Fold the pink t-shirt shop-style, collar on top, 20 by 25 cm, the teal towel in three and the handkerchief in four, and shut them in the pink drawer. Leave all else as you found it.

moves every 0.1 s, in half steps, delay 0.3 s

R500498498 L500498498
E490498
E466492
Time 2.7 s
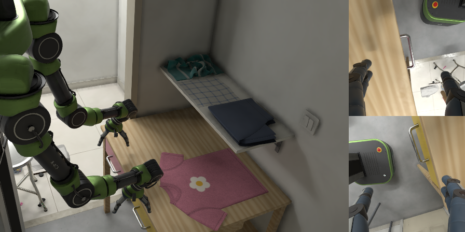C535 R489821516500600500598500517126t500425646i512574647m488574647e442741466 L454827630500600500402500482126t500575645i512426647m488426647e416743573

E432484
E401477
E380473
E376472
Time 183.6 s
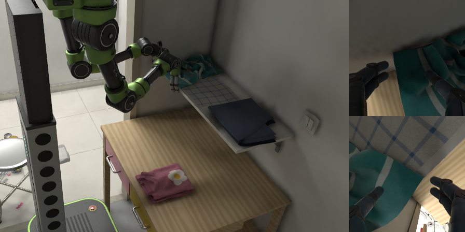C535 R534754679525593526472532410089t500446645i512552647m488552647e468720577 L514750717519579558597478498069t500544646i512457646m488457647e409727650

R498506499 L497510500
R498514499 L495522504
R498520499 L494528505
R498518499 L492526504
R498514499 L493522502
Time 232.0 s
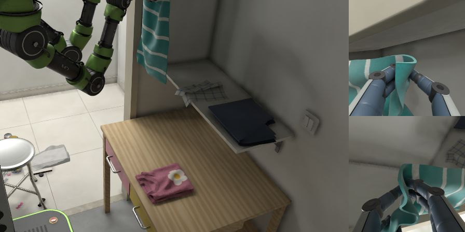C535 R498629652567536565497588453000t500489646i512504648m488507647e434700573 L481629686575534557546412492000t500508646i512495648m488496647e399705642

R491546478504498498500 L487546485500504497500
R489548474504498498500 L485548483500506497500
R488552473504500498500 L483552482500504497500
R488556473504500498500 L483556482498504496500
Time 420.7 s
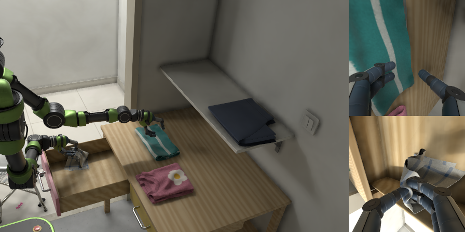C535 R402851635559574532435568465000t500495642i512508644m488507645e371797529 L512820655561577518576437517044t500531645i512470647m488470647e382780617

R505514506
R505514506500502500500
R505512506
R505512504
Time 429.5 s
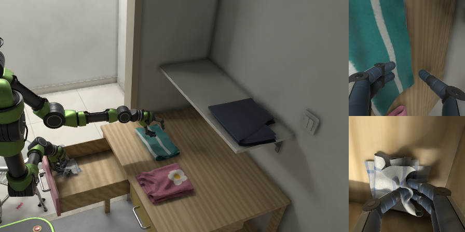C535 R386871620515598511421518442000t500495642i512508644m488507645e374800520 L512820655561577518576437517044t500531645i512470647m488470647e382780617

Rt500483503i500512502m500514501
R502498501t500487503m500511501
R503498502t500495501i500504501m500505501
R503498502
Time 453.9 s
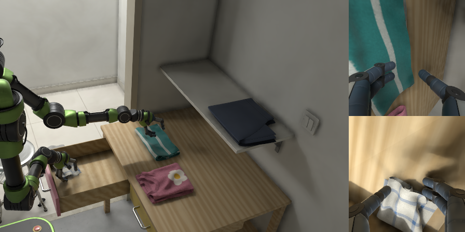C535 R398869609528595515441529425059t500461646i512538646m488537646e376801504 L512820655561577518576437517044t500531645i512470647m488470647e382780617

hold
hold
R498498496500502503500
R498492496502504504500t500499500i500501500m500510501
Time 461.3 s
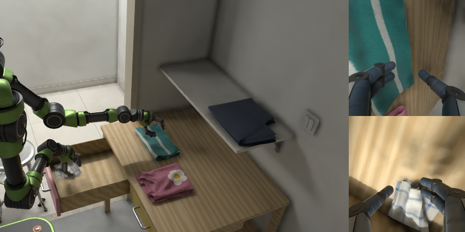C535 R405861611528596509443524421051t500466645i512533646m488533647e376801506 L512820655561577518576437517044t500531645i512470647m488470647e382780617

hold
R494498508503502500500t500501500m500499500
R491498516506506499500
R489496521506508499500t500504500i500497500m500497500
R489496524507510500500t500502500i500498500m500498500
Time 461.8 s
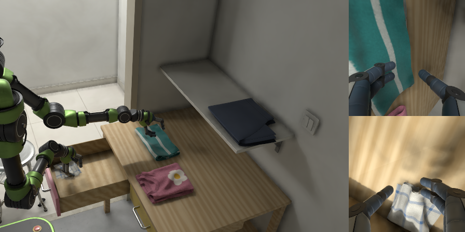C535 R407862611528596509444524421051t500466645i512533646m488533647e376801506 L512820655561577518576437517044t500531645i512470647m488470647e382780617

R488496526508512499500t500503500i500497500m500497500
R486498525510514500500t500501500i500499500m500499500
R486498525510514500500t500500501
R486498525510514500500t500501500m500499500
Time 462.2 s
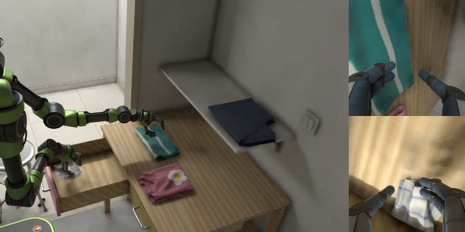C535 R405862614529595511440526424046t500468645i512532646m488531647e376801509 L512820655561577518576437517044t500531645i512470647m488470647e382780617

R487498523508514499500t500501500i500499500
R489498524510514500500t500500499
R489498521510516500500
R490498520510516500500t500501500m500499500
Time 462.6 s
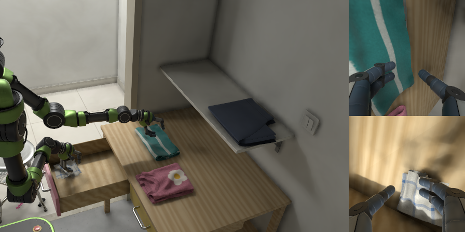C535 R403862619530594514434531431045t500469646i512531647m488530647e376801514 L512820655561577518576437517044t500531645i512470647m488470647e382780617

R491496518511516499500t500501500i500499500
R491498516513516500500
R492496514512516501500
R494500511508514503500
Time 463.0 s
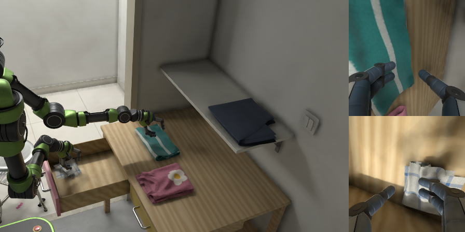C535 R401861623531593517428535440044t500469645i512530647m488530647e375800518 L512820655561577518576437517044t500531645i512470647m488470647e382780617

R496506512501512506500
R497512513496508509500
R499520512494506511500
R498526509493506512500
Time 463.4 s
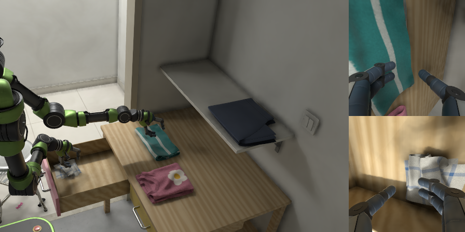C535 R400861626532592520422538450042t500470645i512529647m488529647e374799522 L512820655561577518576437517044t500531645i512470647m488470647e382780617

R500526507493506512500
R501524506493506512500
R502520504493506512500
R500516503495504514500
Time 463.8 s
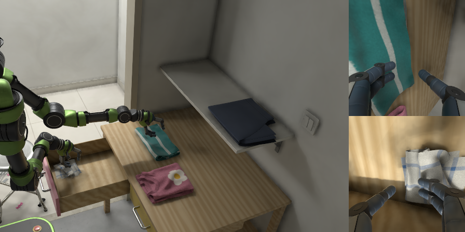C535 R399865628527595516418532453042t500470645i512529647m488529647e374798527 L512820655561577518576437517044t500531645i512470647m488470647e382780617

R502510501493502515500
R503508500492500517500
R503506500491500516500
R502506501491500516500
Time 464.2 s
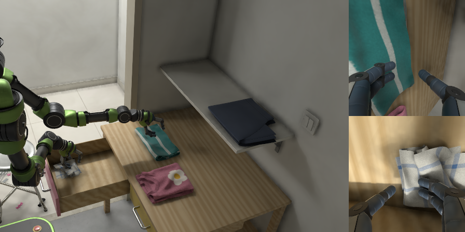C535 R399869630520597511414523455042t500470645i512529647m488529647e375796532 L512820655561577518576437517044t500531645i512470647m488470647e382780617

R502504501492500514500
R503504500493500515500
R501504498495500514500
R500504500495500514500
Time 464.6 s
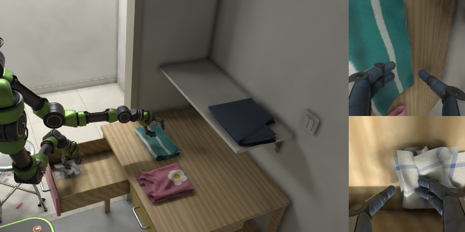C535 R400871630510599505412511454042t500470645i512529646m488529647e377795535 L512820655561577518576437517044t500531645i512470647m488470647e382780617

R500504500494500511500m500501500
R501504498494500511500
hold
hold
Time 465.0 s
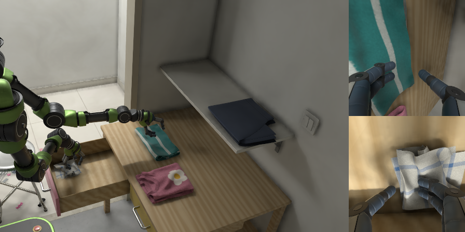C535 R400872630501600501411501454041t500470645i512529646m488528647e378794537 L512820655561577518576437517044t500531645i512470647m488470647e382780617

hold
R497502498
R495502496499500502500t500503500i500497500m500497500
Rt500509498i500493499m500493499
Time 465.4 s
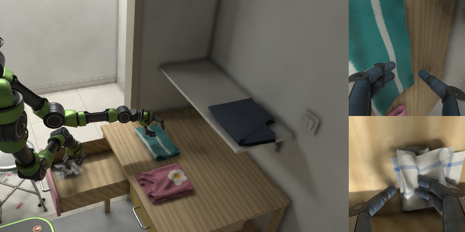C535 R400872630496600498411496454041t500470645i512529646m488529646e379794539 L512820655561577518576437517044t500531645i512470647m488470647e382780617

R494502495t500515496i500489497m500489497
R494502495499500502500t500520494i500485496m500484496
R495500496499500502500t500516494i500486496m500486496
R497498498499500502500t500510497i500491498m500490498
R495498496t500502501i500496500m500496500
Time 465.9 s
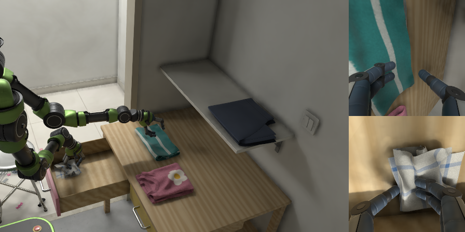C535 R399872629496600498412495454023t500481643i512521645m488521645e379794539 L512820655561577518576437517044t500531645i512470647m488470647e382780617

R495498496499500502500t500497504i500501502m500501502
R495498496t500496503
R495498496t500496503i500502502m500502502
R495498496500500503500
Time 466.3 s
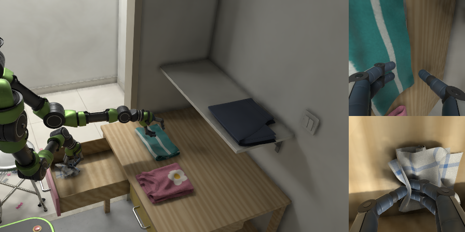C535 R399872629495600497412494454001t500492640i512510643m488510643e379794539 L512820655561577518576437517044t500531645i512470647m488470647e382780617

R495498496
R497498498t500501500i500499500m500499500
R495500496t500505498i500496499m500496499
R495500496499500502500t500508497i500494498m500494498
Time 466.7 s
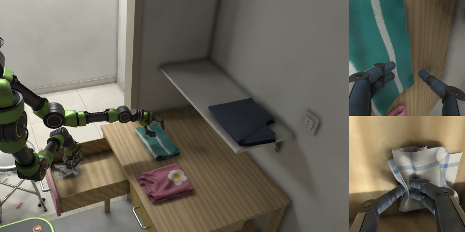C535 R398872629493600497412492454008t500487643i512512645m488512645e379794539 L512820655561577518576437517044t500531645i512470647m488470647e382780617

R495498496t500512495i500490497m500490497
R495498496t500513494i500489496m500489496
R495498496t500514493i500489495m500489495
R495500496i500488495m500488495
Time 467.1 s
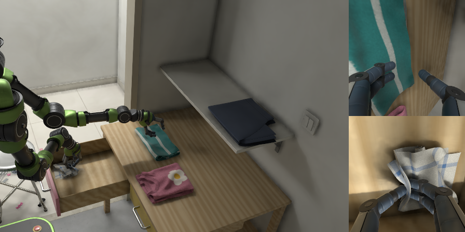C535 R397872628493600496412492454000t500492642i512509644m488509644e379794538 L512820655561577518576437517044t500531645i512470647m488470647e382780617

R495498496499500502500t500515493
R495498496
Rt500515492i500487495m500487494
Rt500515492
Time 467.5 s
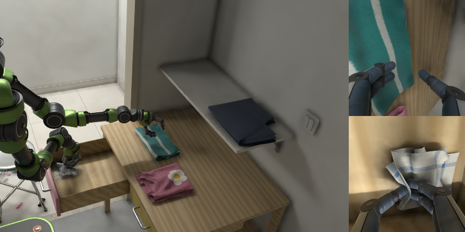C535 R396872628492600496412491454000t500493642i512508644m488508644e379794538 L512820655561577518576437517044t500531645i512470647m488470647e382780617

hold
hold
Rm500487494
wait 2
R498498499504500495500i500487494
R497496498504500491500
R495494496507500488500
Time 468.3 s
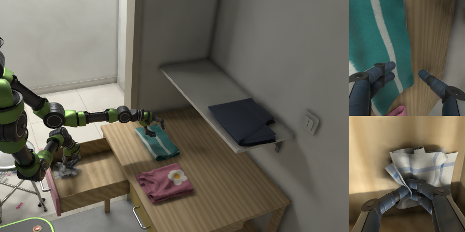C535 R396872628491600495412490454000t500494641i512507644m488506644e379794538 L512820655561577518576437517044t500531645i512470647m488470647e382780617

R495492496508500483500
R495490496509500482500
R495488496509500482500
R494488495512500481500
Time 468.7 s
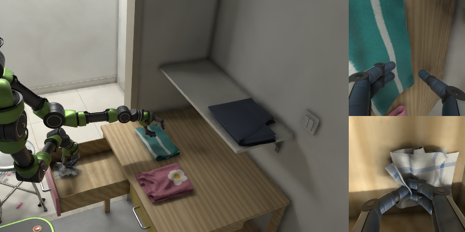C535 R396871627497600498411497454000t500494641i512507644m488506644e378795537 L512820655561577518576437517044t500531645i512470647m488470647e382780617

R494486495510500480500
R492484497510500480500
R494484495509500482500
R491482496509500484500
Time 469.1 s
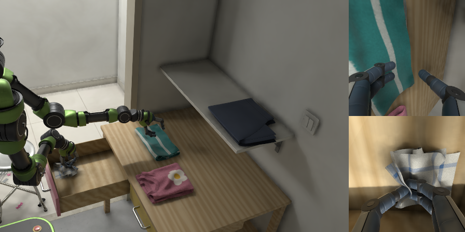C535 R395869627509599505412510454000t500494641i512507644m488506644e376796533 L512820655561577518576437517044t500531645i512470647m488470647e382780617

R490480493509500484500
R489480491508500483500
R490480493508500483500
R489478494508500486500
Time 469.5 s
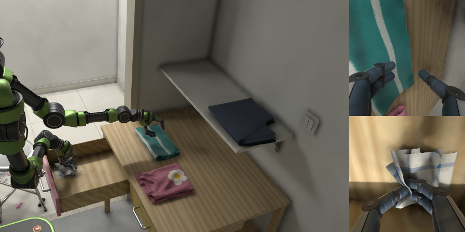C535 R394866627520597511414522455000t500495641i512507644m488506644e374797529 L512820655561577518576437517044t500531645i512470647m488470647e382780617

R490480493507500488500
R489480491507500488500
R490484493506500489500
R494488495503500492500
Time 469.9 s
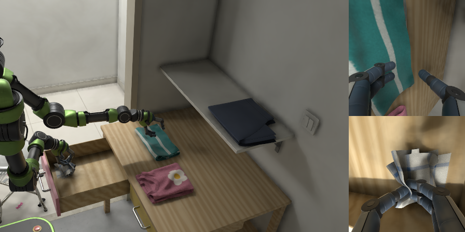C535 R393863626529594515416533456000t500495641i512507644m488506644e373798526 L512820655561577518576437517044t500531645i512470647m488470647e382780617

hold
hold
hold
R495492496
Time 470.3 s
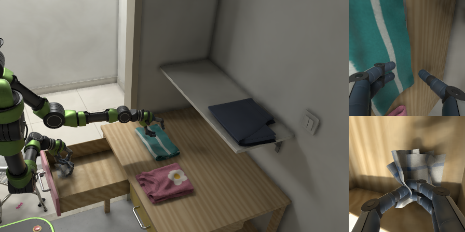C535 R391860625535592518418539457000t500495641i512507644m488506644e372799524 L512820655561577518576437517044t500531645i512470647m488470647e382780617

R492484494
R489476491501500498500
R489472491
R487470490
R484468491501500498500
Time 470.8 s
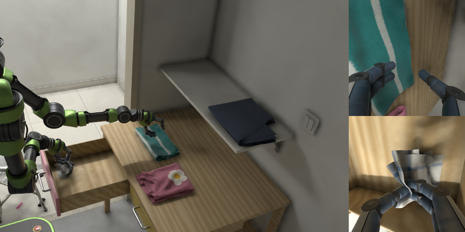C535 R391859624535592518419539457000t500495641i512507644m488506644e372799523 L512820655561577518576437517044t500531645i512470647m488470647e382780617

R483468489
R481468488501500496500
R480468487
R480470487
